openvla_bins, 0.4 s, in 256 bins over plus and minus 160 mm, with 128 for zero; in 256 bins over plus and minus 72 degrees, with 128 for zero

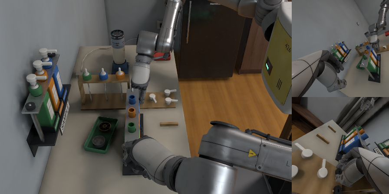R -24 6 1210, -14 75 65, -15 64 -76, 18, tips 16 34 134, 25 67 135, 7 69 136, -11 43 68. L -13 160 690, -29 49 82, 66 72 -20, 29, tips 15 -28 134, 25 -73 135, 7 -73 135, -11 -43 72. Base. Camera 1638, -2 -75 -66

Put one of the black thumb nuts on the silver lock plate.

132 77 82 128 128 128 7 127 125 129 128 128 128 128 128 128 128 129 125 128 128 128 128 128 128 71 128 128 128 128 128 128 128 128 128 128 128 128 128 128 128
